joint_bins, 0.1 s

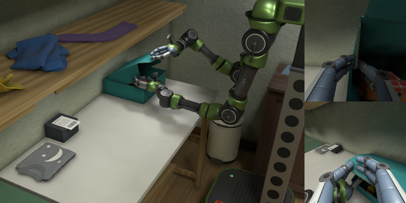R joints -15 16 111 63 -79 55, 631 75 274, 76 57 -32, 61 -80 0, 3, tips 0 -11 146, 12 10 146, -12 8 146. L joints -2 4 88 96 -42 -7, 707 123 144, 99 -6 11, -6 -100 1, 0, tips 0 7 145, 12 -7 146, -12 -7 147. Torso joints 557. Base. Camera -144 1739 1040, 37 -79 -49, -90 -44 3

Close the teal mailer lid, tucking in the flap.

128 129 127 126 126 131 9 128 128 128 128 128 128 128 128 128 128 128 128 128 128 128 0 128 128 128 128 128 128 128 128 128 128 128 128 128
